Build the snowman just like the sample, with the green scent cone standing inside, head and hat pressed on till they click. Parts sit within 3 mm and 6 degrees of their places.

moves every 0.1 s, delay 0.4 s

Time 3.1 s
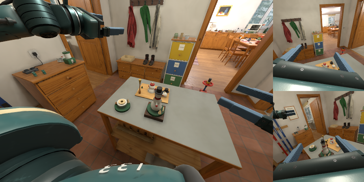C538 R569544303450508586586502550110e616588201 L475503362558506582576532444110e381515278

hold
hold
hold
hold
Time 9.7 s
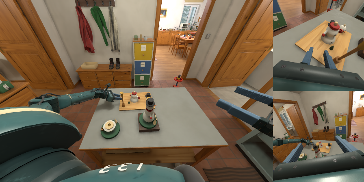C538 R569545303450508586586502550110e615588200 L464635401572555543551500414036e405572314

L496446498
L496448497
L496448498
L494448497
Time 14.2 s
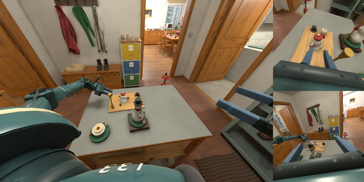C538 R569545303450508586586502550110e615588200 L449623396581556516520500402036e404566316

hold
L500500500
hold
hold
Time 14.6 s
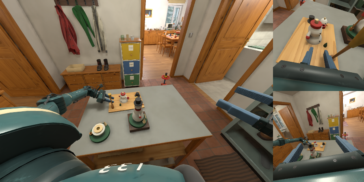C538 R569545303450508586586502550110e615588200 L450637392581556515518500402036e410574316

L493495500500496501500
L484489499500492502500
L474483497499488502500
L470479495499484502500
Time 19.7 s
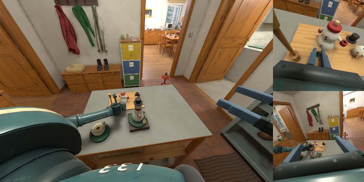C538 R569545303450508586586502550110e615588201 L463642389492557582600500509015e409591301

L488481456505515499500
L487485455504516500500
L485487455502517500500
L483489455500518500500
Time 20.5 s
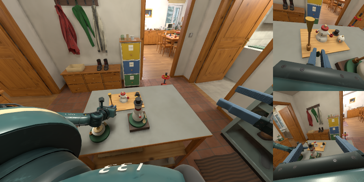C538 R569545303450508586586502550110e615588201 L456625363519549585598500478015e385561294

L479501452497516501500
L481504452497516502500
L482506454497515502500
L486506463498511501500
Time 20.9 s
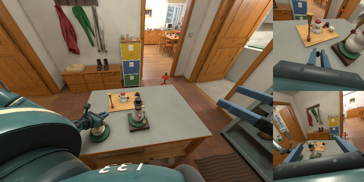C538 R569545303450508586586502550110e615588201 L449622344539551576589500454015e385531299

L491505474499507501500
L495504486499504501500
hold
hold
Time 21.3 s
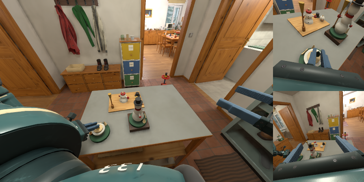C538 R569545303450508586586502550110e615588201 L441623324554555563576500435015e389522301

hold
L502502507
L503505514
L504508521
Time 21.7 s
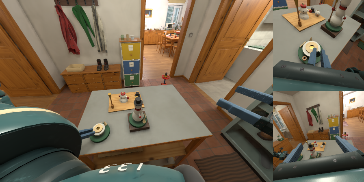C538 R569545303450508586586502550110e615588201 L438625317558557558571500430015e389522302

L504509524
L503509520
L502508512
L501508505
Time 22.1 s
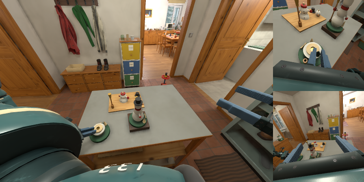C538 R569545303450508586586502550110e615588201 L439626321558557558571500430015e389523302

L500508501500500500511
L500506500
hold
hold
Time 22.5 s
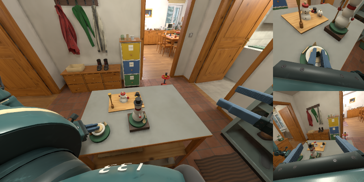C538 R569545303450508586586502550110e615588200 L440630328558557559571500430015e387526300

hold
hold
L495493496
L493486493500500500538
L500484500501497499500
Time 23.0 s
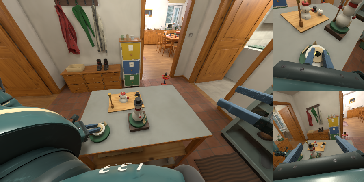C538 R569545303450508586586502550110e615588201 L440632328558557559571500430026e386529300

L511487512502493498500
L523492525504490497500
L531495534505488496500
L535494538505487496500
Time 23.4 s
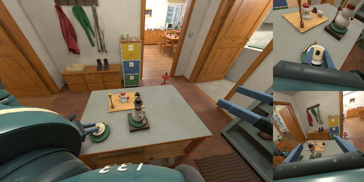C538 R569545303450508586586502550110e615588201 L439628326558557559571500430036e388525301

L535491538504486497500
L533487537504486498500
L532485537503486498500
L529484540503486499500
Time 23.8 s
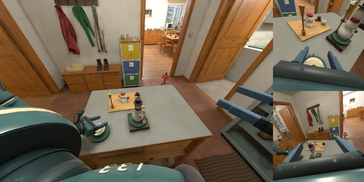C538 R569545303450508586586502550110e615588201 L449624338550550570581500442064e386529299

L525486542501485500500
L520490545499485500500
L515495548498484501500
L508500550496484501500
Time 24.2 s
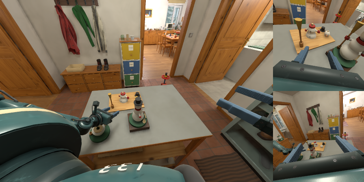C538 R569545303450508586586502550110e615588201 L463619354536545582592499460064e383548295

L504504550494484501500
L499507549493484501500
L497510546493485501500
L496509538495488500500
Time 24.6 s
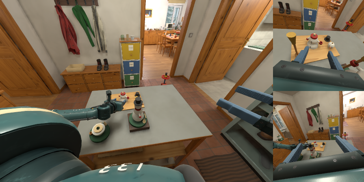C538 R569545303450508586586502550110e616588201 L470615373517547587598499481064e391573297

L496506527497491500500
L497503514498495500500
hold
hold
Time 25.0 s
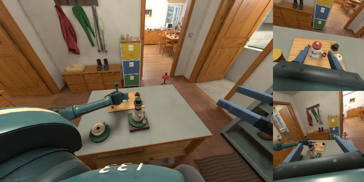C538 R569545303450508586586502550110e615588200 L470618393498555583600499503064e407585305

hold
hold
L499501500
hold
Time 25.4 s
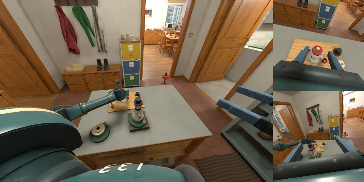C538 R569545303450508586586502550110e615588201 L470619398493558581600498509064e413587309

hold
L499500500
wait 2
L499503506
L499507511500500501500
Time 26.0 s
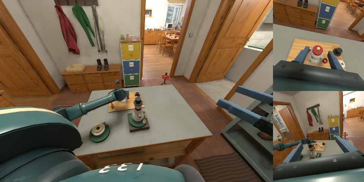C538 R569545303450508586586502550110e615588201 L470620398493557582600499509064e413587309

L499509513
L500510511
L499510510
L499509508
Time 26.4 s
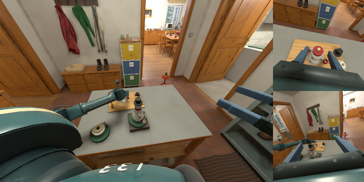C538 R569545303450508586586502550110e615588201 L469620400493557582600499509064e413587309

L500505505
hold
hold
L500499500500500500460
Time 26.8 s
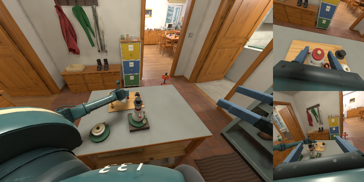C538 R569545303450508586586502550110e615588201 L469625405493557582600499509064e416588310

L500500500500500500460
L500500500500500500460
L500500500500500500460
L500500500500500500460
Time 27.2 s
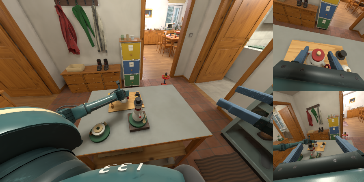C538 R569545303450508586586502550110e615588201 L469625405493557582600499509064e417588311

L500500500500500500490
L500500500500500500490
L500500500500500500490
hold
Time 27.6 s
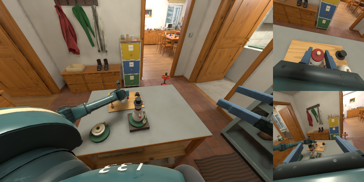C538 R569545303450508586586502550110e615588201 L469625405493557582600499509041e417588311

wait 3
L501490499500501500500
L503481496500503500500
L511482489501508500500
L519492480501514500500
L521499475500518500500
L518501474500519500500
L514500474500519500500
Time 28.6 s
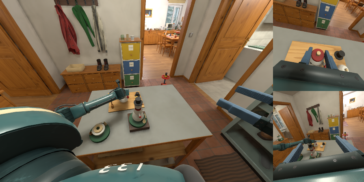C538 R569545303450508586586502550110e615588200 L469622405494557582600499507040e415587311

L510497472500519500500
L505492472500519499500
L501490471500519499500
L496487471500518500500
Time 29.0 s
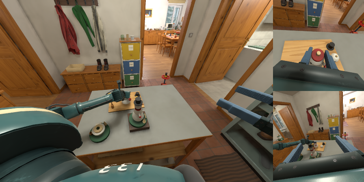C538 R569545303450508586586502550110e615588200 L477620395513557581599500484040e408583308

L492483471500518500500
L486479470500519500500
L482476469500519500500
L480474469501519500500
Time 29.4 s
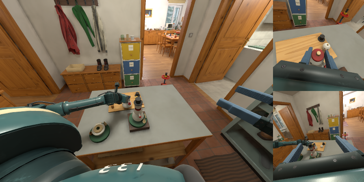C538 R569545303450508586586502550110e615588201 L480617383536556575590499457040e397573304

L479474469500519500500
L478473468500519500500
L478473469500518499500
L478474469500518499500e507441482
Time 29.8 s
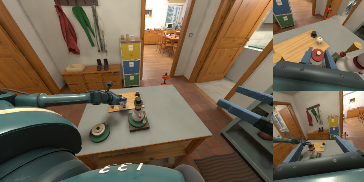C538 R569545303450508586586502550110e615588201 L475609371554556563576500435040e386552299

L478474469500519500500
L477475468500519500500
L477478469500519500500
L476482472500519500500
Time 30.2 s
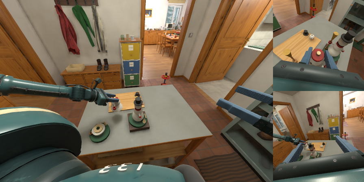C538 R569545303450508586586502550110e615588201 L466598357569556546555500417040e383522291

L475487475500519500500
L474493477500519500500
L473499479500519500500e504496502
L472506481500519500500e501503508
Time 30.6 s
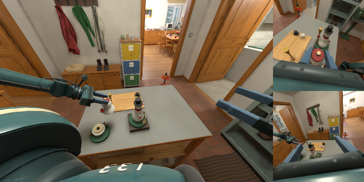C538 R569546303450508586586502550110e615588200 L457588343579555525530500405040e388504283

L472511484500519500500e498509511
L472516487500519500500
L471522488500519501500
L470526490500519501500
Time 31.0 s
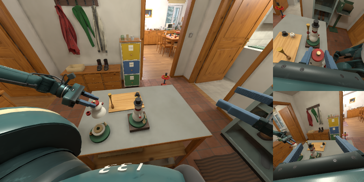C538 R569545303450508586586502550110e615588200 L447584333583556503504500400040e390499281

L470528492501518501500
L470530492501518501500
L471529492500518501500
L477523494500514501500
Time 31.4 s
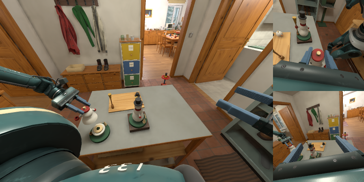C538 R569545303450508586586502550110e615588200 L435591327581556480476500403040e388505287

L484516496500510501500
L492508498
hold
hold
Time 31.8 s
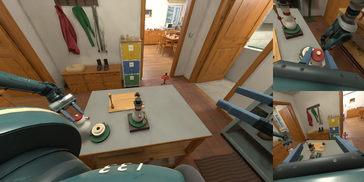C538 R569545303450508586586502550110e615588200 L422603323572557460451500413040e385518293

L500500500
L501500501
L509500502
L519500503
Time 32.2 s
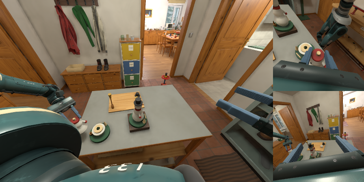C538 R569545303450508586586502550110e615588200 L418607322568558454444500417040e385523294

L527500503501501499500
L532501504
L534501505e501506504
L533501505
L528503504
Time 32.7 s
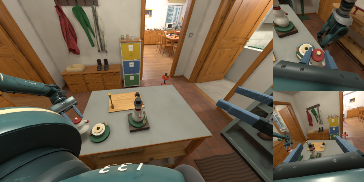C538 R569545303450508586586502550110e615588200 L422607323567558454444500417040e385523294

L523506503
L513510501
L504514501
L500513501
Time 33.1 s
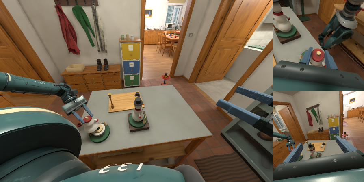C538 R569545303450508586586502550110e615588200 L436608324567558454443501418040e385526296

L500510500
L499508500
L500507500
L500504500
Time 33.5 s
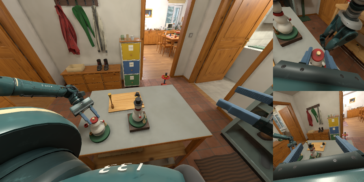C538 R569545303450508586586502550110e615588200 L442612325568557454443501418040e384533296

hold
hold
L500501500500500500515
hold
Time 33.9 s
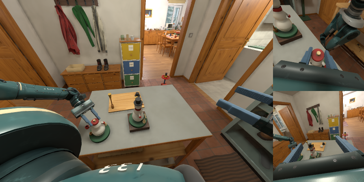C538 R569545303450508586586502550110e615588200 L442616325568557454443501418040e383536297

hold
hold
L499499500
L494492503
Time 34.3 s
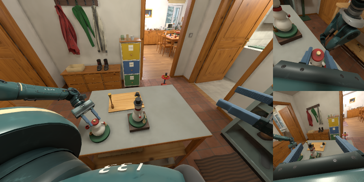C538 R569545303450508586586502550110e615588200 L442616325568557454443501418045e383537297

L489485509500499500512
L488479519501496500500
L489477528501492501500
L492476538501487502500
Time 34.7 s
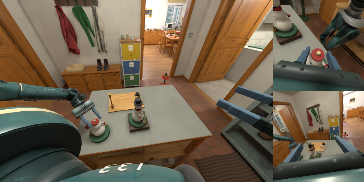C538 R569545303450508586586502550110e615588200 L442616325568557454443501418055e383537297

L497478545500483502500
L504482547501481502500
L509486546501481503500
L516490544501481503500
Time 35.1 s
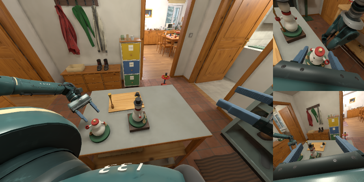C538 R569545303450508586586502550110e615588200 L437608333570558459448501414067e384532296

L522494543501481503500
L528500540501481503500
L533503538501480504500
L539506537500480504500
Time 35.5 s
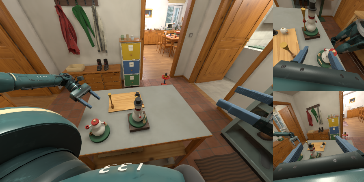C538 R569545303450508586586502550110e615588200 L438600351576561478472501404067e384535297

L541507536500481503500
L542511534500481504500
L541514531500481504500
L540517526500481504500
